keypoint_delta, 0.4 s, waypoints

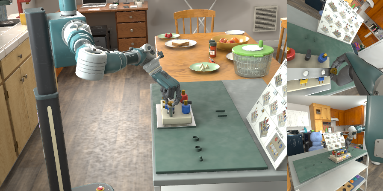R 79 629 1524, 0 100 2, 86 1 -50, 15, tips 14 31 124, 24 59 125, 7 62 125, -10 43 56, -22 42 51. Base. Camera 1548, -2 36 93, 100 5 0

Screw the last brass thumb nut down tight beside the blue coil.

R501500501529500499474499492t504521492i498489496m499488495r500500500l501499501 B500500499
